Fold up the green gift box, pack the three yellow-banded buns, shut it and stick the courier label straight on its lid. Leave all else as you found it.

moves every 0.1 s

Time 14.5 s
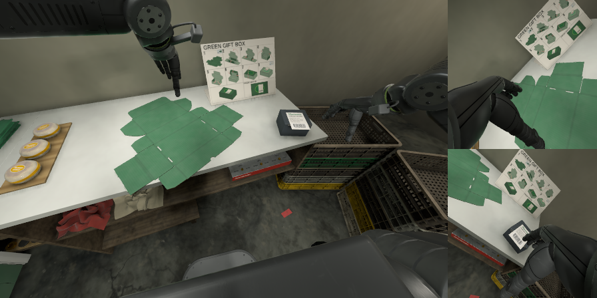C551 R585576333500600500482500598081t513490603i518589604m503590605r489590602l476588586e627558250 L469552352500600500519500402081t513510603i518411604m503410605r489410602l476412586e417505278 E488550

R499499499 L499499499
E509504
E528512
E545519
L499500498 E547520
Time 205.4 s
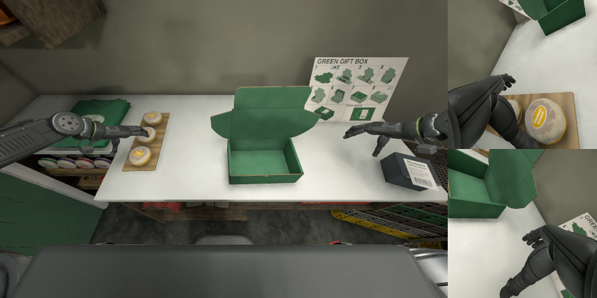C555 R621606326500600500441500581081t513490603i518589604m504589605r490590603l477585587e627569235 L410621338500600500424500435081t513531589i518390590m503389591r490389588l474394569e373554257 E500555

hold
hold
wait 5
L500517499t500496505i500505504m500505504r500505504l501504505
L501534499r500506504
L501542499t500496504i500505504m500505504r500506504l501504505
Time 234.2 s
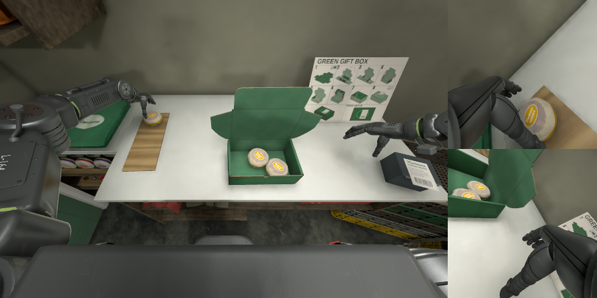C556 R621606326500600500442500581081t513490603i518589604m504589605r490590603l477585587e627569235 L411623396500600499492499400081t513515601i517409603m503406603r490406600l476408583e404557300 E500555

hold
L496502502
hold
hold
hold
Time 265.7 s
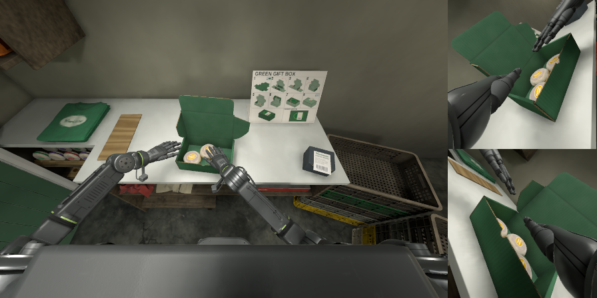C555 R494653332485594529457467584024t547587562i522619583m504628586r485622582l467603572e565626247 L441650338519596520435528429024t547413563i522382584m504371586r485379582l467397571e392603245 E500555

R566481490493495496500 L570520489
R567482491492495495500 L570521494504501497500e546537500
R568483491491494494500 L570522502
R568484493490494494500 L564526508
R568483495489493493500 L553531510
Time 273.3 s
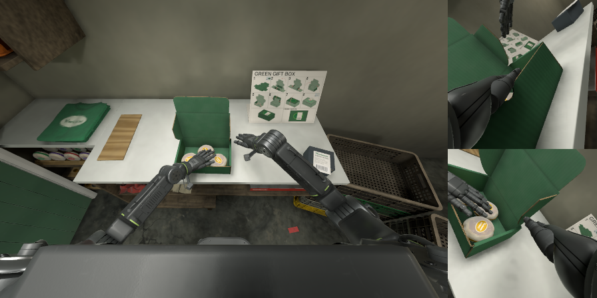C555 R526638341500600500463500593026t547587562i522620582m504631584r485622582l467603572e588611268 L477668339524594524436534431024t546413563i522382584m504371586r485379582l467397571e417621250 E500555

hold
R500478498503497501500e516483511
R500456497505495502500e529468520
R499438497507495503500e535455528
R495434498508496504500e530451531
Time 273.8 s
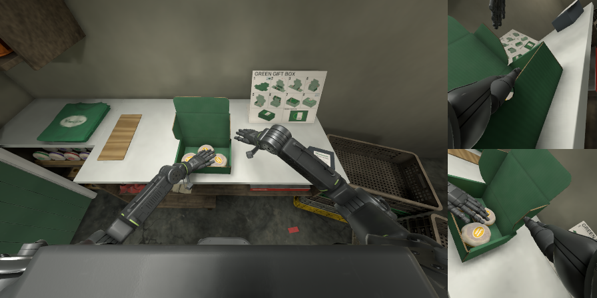C555 R526630341499600504460496592026t547587562i522620582m504631584r485622582l467603572e594604273 L477668339524594524436534431024t547413562i522382584m504371586r485379582l467397571e417621250 E500555

R480439502507499504500e513454538 Lt501501501
R464448506506502503500e494459546
R450458511505504503500e476462552 Lt501500500
R442465515505504503500e465462553
R439470519504504502500e458458552 Lt502501500
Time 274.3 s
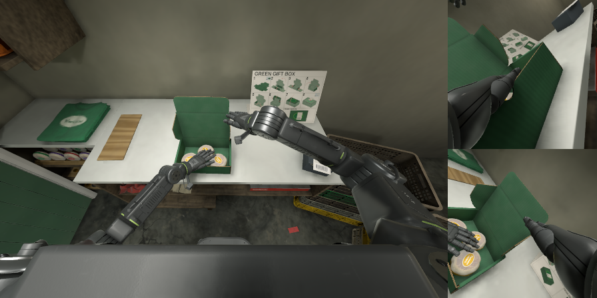C555 R512608344494599513462486591026t547587562i522620582m504631584r485622582l467603572e592588290 L477668339524594524436534431023t547412562i522382584m504371586r485379582l467397571e417621250 E500555

R439472523e454453549
R443474532e453447544
R449477540e454447536
R458484545e457459526 Lt501501501
R466494545e460476517
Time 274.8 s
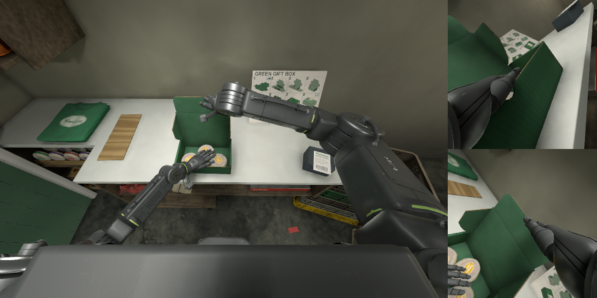C555 R493599355494599515464484592026t547587562i522620582m504631584r485622582l467603572e575569307 L477668339524594524436534431023t547412562i522382584m504371586r485379582l467397571e417621249 E500555

R476510538501500501500e468494509
R485522529 Lt500500501i500501500
R492521517
R497514509 Lt501501501
Lt501501501i500496495
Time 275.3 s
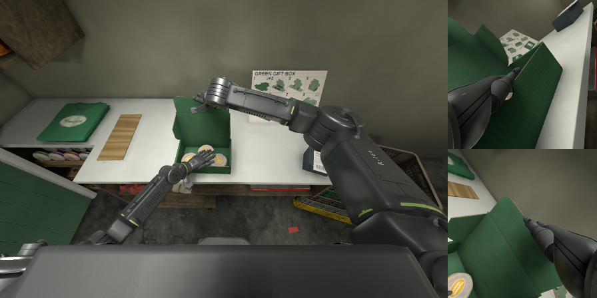C555 R484603368494599516464483592026t547587562i522620582m504631584r485622582l467603572e565568309 L477668339524594524436534431022t546412562i522384587m504371586r485379582l467397571e417621249 E500555

hold
Lt502501501
Ri500501499 Lt502501501
R501501495
R500502476502500501500i501500500 Lt503502501
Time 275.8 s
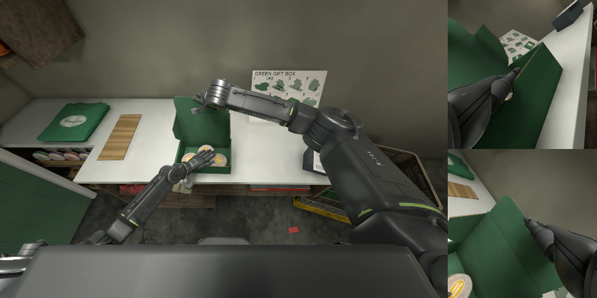C555 R484604368494598516464483592026t547587562i522622580m504631584r485622582l467603572e565569309 L477668339524594524436534431023t547412562i522382585m504371586r485379582l467397571e417621249 E500555

R499504456504500502500i500498501 Lt503502501
R498510449511500504500 Lt502501501
R498517452516500506500i500499501 Lt501501501
R497528458520500508500i501500500e514536483
R496538461520500509500i501500500e510541480 Lt501501501
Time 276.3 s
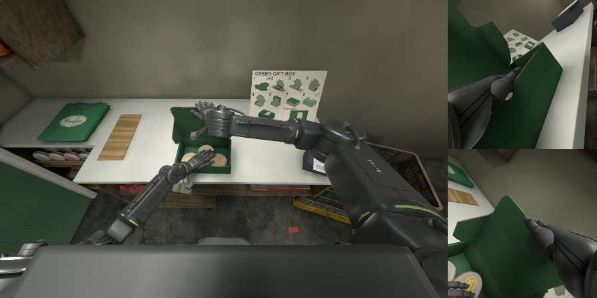C555 R483607354490595528465470589026t547587562i522622580m504631584r485622582l467603572e571578305 L477668339524594524436534431023t548413562i522382585m504371586r485379582l467397571e417621249 E500555

R496547460m500499501e505541479 Lt501501501
R496557461505500502500m500498502l499500500e500539480
R498567479e496534482
R499570500i499498503m500497503e494527485
R500552509497499500500i499498503m500498502r500499501e496517490
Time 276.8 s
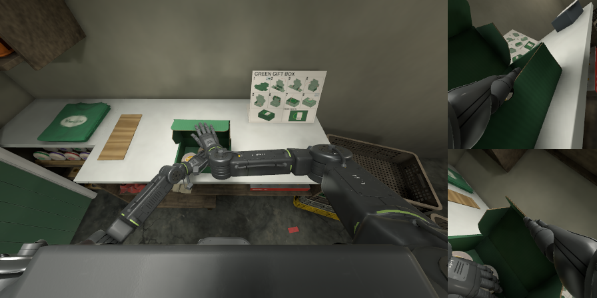C555 R481628342484589543468454583027t547587562i523623578m504631583r485623580l466605570e572592299 L477668339524594524436534431023t547413562i522382585m504371586r485379582l467397571e417621250 E500555

R501532507497499500500m500498503
Ri500498503m500498503l501499501 Lt501501500
Ri500499501m500496505
Rm500494507 Lt501501500
Ri500501499r501494508 Lt500500501
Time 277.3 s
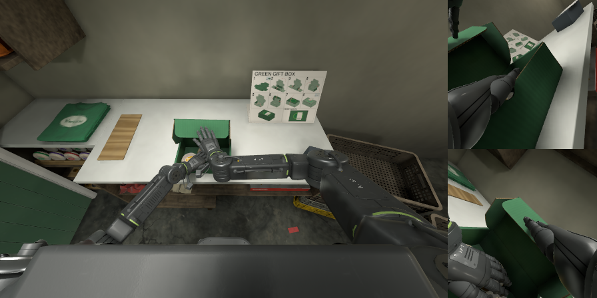C555 R482635343483589543468454583026t547587562i522620582m503633580r485625577l467603572e571594297 L477668339524594524436534431023t545412562i522382585m504371586r485379582l467397571e417621250 E500555

Ri500501499m501492509r501493508 Lt501501501
Rm501492509r501494507 Lt501500501
Rm501492509r501493508 Lt503501501
Rr500494506
Rm500494507
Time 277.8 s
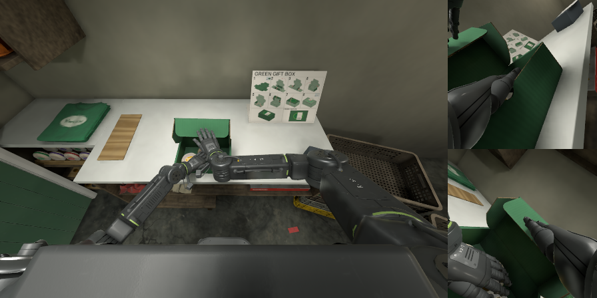C555 R482635343483589542467454583025t547587562i522621581m504628586r485621582l467603572e571594297 L477668339524594524436534431023t547412562i522382584m504371586r485379582l467397571e417621250 E500555

R501500499r500495505
R500491490
R500482479498500499500m500496504r500496504
R503481469496496498500
R505487464494493497500r500499501
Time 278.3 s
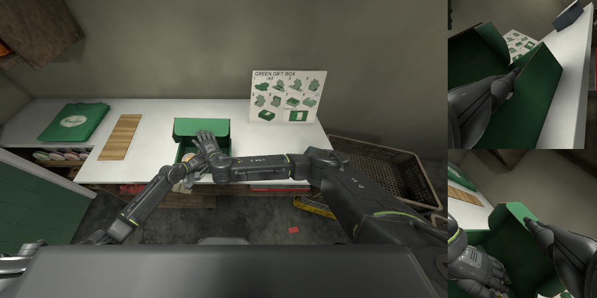C555 R481632339484589542467455583023t547587562i522621581m504625589r486618586l467603572e573594297 L477668339525594524436534431023t547412562i522382584m504371586r485379582l467397571e417621250 E500555

R506494472494493498500e512493500
R504498483m499499501
R502499493m499500500r500501499
Rr500503497
Rm500501499r500504496
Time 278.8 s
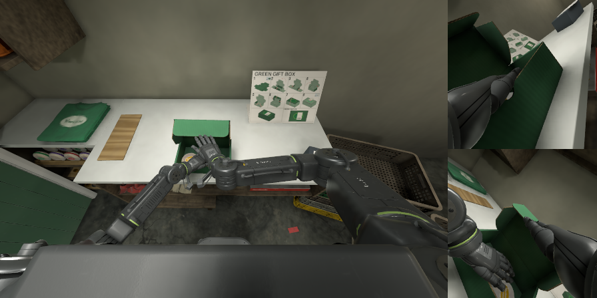C555 R483630331483592536461460583023t547587562i522621581m503625589r485618585l467603572e576592297 L477668339525594524436534431023t547412562i522382584m504371586r485379582l467397571e417621250 E500555

Rm500503497
hold
Rm500502497
hold
hold
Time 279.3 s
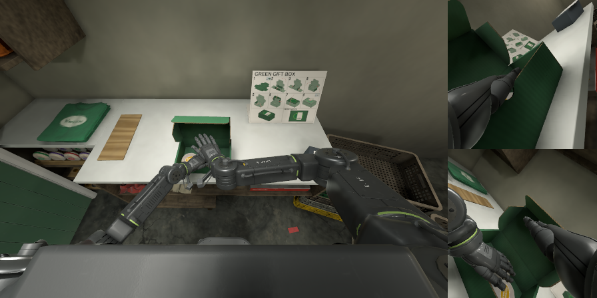C555 R483630330483592535461461583024t547587562i522621581m503628586r485622582l467603572e576592297 L477668339525594524436534431023t547412562i522382584m504371586r485379582l467397571e417621250 E500555

L499498492501497501500
L496483484501492501500
L485472472501490501500
L472468462
L456472459500496502500t499500500
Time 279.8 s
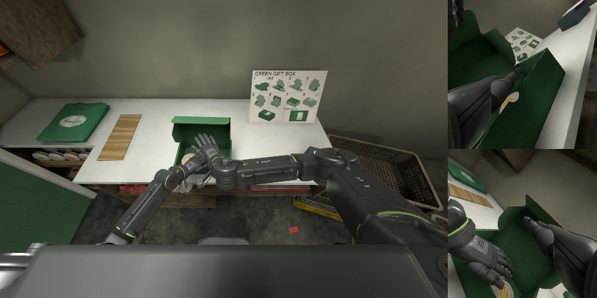C556 R483630330483592535461461583025t547587562i522621581m503628586r485622582l467603572e576592296 L475663333522594526441534427024t548413563i522382584m504371586r485379582l467397571e416621237 E500555

L444478464499500502500e450471467
L436483473498502503500
L431486481497503503500
L429488488495503504500
L428487493494503504500i501500500
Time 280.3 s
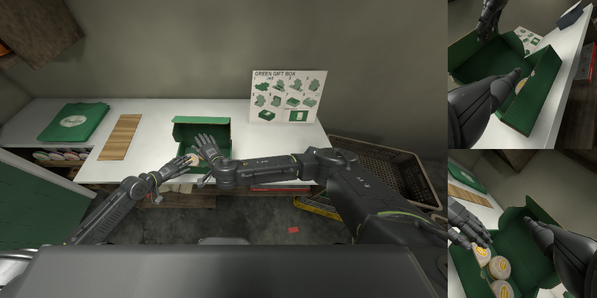C555 R483630330483592535461461583025t547587562i522621581m503628586r485622582l467603572e576592296 L452656322519595524440531426024t547413562i522382584m504371586r485379582l467397571e395607229 E500555

L428486498494502505500
L428484503493501505500e462448511
L429483507493499506500i500500499e472457511
L431482509492498507500
R503503494499498499500 L444478520492496507500
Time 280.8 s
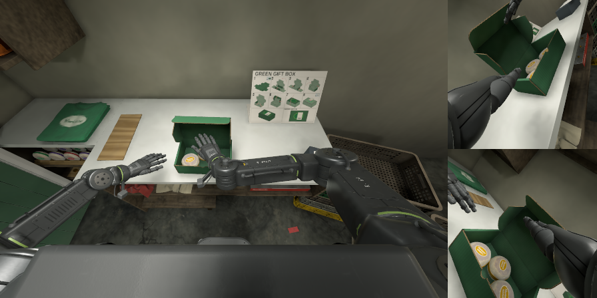C555 R483630330483592535461461583025t547587562i522621581m503628586r485622582l467603572e576592296 L421650323512598515437519425023t547413562i522384587m504371586r485379582l467397571e380587233 E500555

R504506486497495498500 L463474534491495507500i500496495
R506511480496492497500 L482471548491495507500
R508514477495491497500 L496471556492495507500
R508517477494490497500 L510473557493495506500
R509519477494490497500 L524476554495496505500
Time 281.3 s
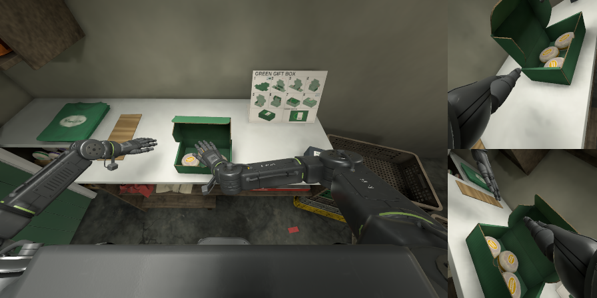C556 R485634323483594529452467581025t547587562i522621581m503628585r485622582l467603572e580592294 L412640340503600503441505419024t547413562i522382585m504371586r485379582l467397571e381587249 E500555

R508521478494490496500e510498497 L538480548
R508522480494490496500e508497498 L548484542499498502500
R507519485495492497500e506497499 L544489531
L530493518500500501500
hold
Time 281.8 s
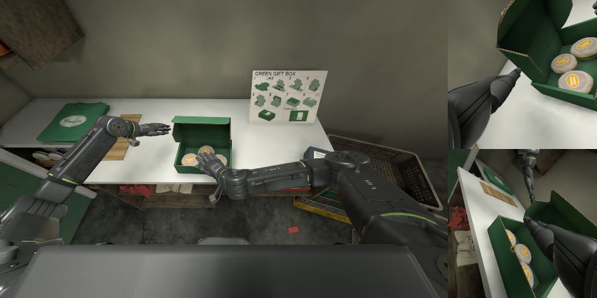C556 R487641317484597521441474577025t547587562i522621581m503628585r485622582l467603572e583592293 L425635355501600500443500418024t547413562i522382585m504371586r485379582l467397571e391594266 E500555

R501501497
hold
hold
hold
L502499499
hold
